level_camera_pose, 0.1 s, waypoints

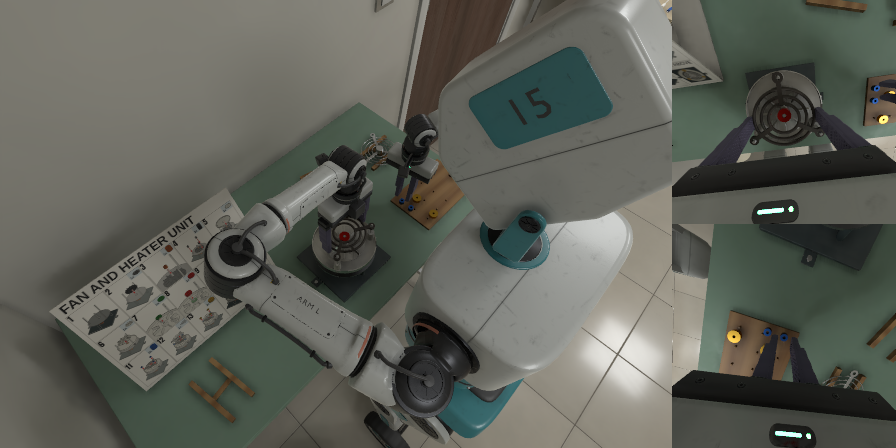R 200 935 673, 0 100 0, -82 0 57, 24. L 20 840 489, 0 100 0, 70 0 71, 113. Camera 1809, 0 85 52, 100 0 0
R550734418500600500418500557024 L505710372500600500570500571113

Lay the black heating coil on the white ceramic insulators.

L505716372500600500570500571100
